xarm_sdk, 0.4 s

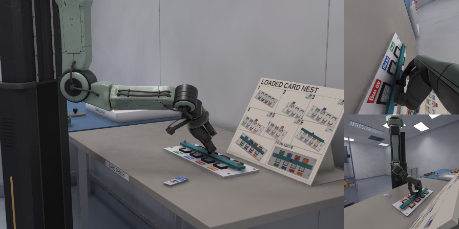R 424 244 887, 47 31 -82, -56 83 0, 11, tips 23 34 129, 24 75 131, 8 54 76, -14 52 68. Base. Camera 976 -1319 1326, -40 90 -19, 91 41 -1
arm.set_servo_cartesian([423.6, 244.5, 887.3, -179.8, 34.7, -146.1])
arm.set_gripper_position(83)
arm.move_thumb(22.6, 34.2, 128.7)
arm.move_index(23.7, 75.5, 130.8)
arm.move_middle(8.4, 53.7, 75.7)
arm.move_ring(-13.5, 51.5, 67.5)
base.move(0.0, 0.0, 0.0)

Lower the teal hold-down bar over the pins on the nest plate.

arm.set_servo_cartesian([426.1, 245.6, 915.1, -179.7, 34.7, -148.4])
arm.set_gripper_position(237)
arm.move_thumb(20.1, 19.5, 133.7)
arm.move_index(21.2, 91.6, 132.7)
arm.move_middle(8.4, 53.0, 85.2)
arm.move_ring(-13.5, 48.5, 77.2)
